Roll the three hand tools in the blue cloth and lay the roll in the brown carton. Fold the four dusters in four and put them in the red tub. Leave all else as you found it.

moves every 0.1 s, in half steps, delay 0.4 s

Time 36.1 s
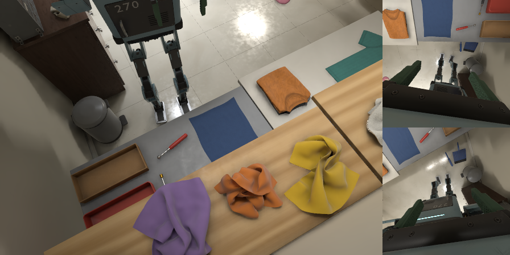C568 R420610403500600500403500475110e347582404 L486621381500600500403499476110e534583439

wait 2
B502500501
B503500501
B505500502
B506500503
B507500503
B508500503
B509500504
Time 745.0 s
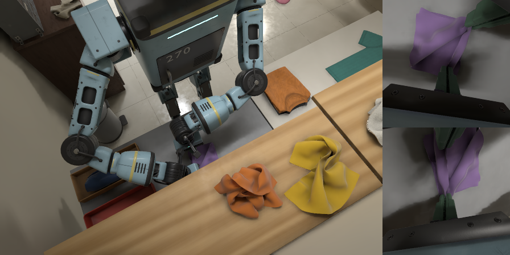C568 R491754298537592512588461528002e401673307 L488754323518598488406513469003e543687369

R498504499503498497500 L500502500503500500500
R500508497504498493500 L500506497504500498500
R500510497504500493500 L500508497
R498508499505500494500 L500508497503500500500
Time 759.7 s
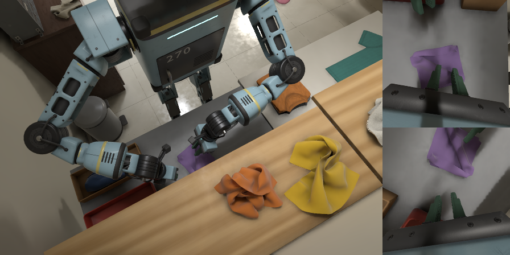C568 R467739296527596504594474478022e381661313 L490742321458589479469508595024e576682376

hold
R503500500499498502528 L502500501500500500536
R517504501493490502500 L513498516500496500500
R531508503487482503500 L524496531503494500500
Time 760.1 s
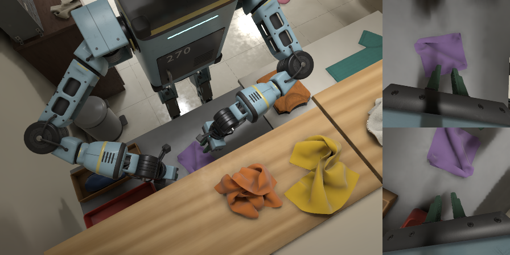C568 R467739296527596504594474478022e381661313 L498742323462590481469507595024e581679378

R537510502485476503500 L532496537504492501500
R538508501483476504500 L533496535503492503500
R536510501483476504500 L533496535503494503500
R534510500483476504500 L533494535504494501500
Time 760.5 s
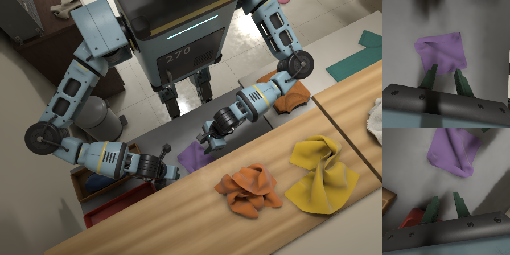C568 R467739296527596504595475480033e382662312 L498741324462591481469507595040e583679379

R531510497485476506500 L534494534504492501500
R530510499485476506500e536504486 L535494532503492503500
R528512500488476505500 L537496531503492503500
R528512500491476508500 L538494529504492501500
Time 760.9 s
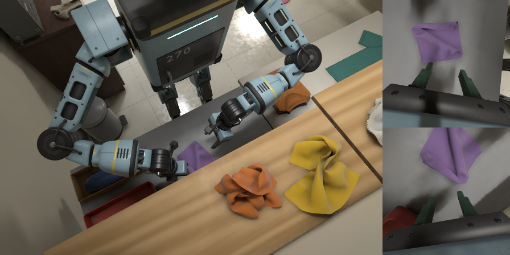C568 R476742296524597496597476503050e390665308 L506740332462591481463504593060e591679386

R524512499493476512500 L539494528504494501500
R523512498494476513500 L541494529503492503500
R521514500496476515500 L541494529503492503500
R520514501496476515500 L542494530504492501500e530480539
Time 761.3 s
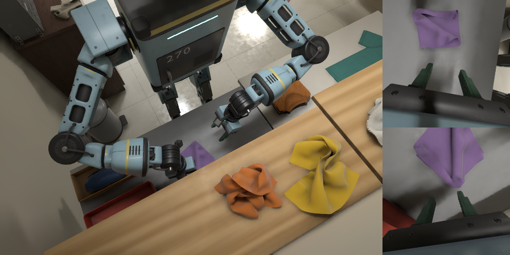C568 R483744296521597490596482523050e398666305 L514739340462591481457501590060e598678394

R517514499497476513500 L544494529504492501500
R515514497497478513500 L542494525504492501500
R510508498498486509500 L524496515
hold
